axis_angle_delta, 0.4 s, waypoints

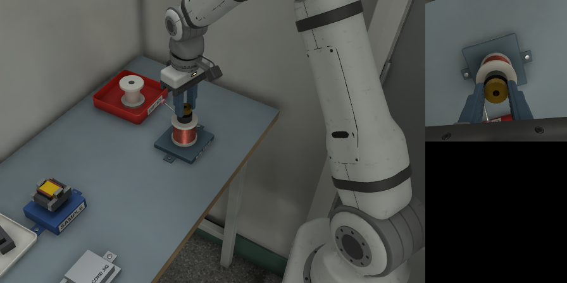R 488 -297 117, 0 0 -100, 38 93 0, 29. Base. Camera 188 480 821, 20 -69 -70, -94 -33 5

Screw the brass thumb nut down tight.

position: 0.0 0.0 0.0; rotation: -0.06 0.02 -1.00 0.3; gripper: 4.4
base: 0.0 0.0 0.0
